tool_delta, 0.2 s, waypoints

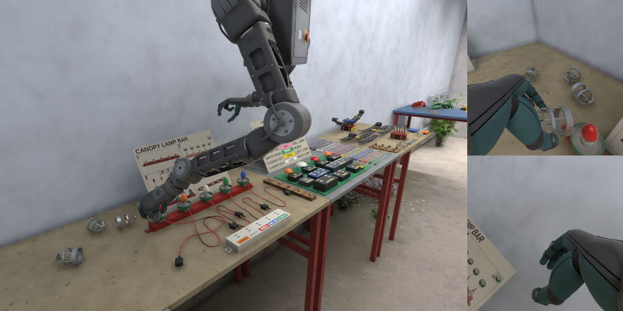R -50 262 1373, -56 82 12, -80 -58 17, 42, tips 15 18 124, 24 75 126, 6 75 125, -10 40 66. L -288 489 837, -22 90 38, 87 0 49, 29, tips 15 -16 125, 15 -76 126, 6 -45 63, -10 -43 56. Base. Camera 588, -1 32 95, 100 2 0

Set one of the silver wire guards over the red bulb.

R500500500500500500499t500500500r500500500 L520506484496467508485t502478496i502521496m500500500r500500500 B500500500
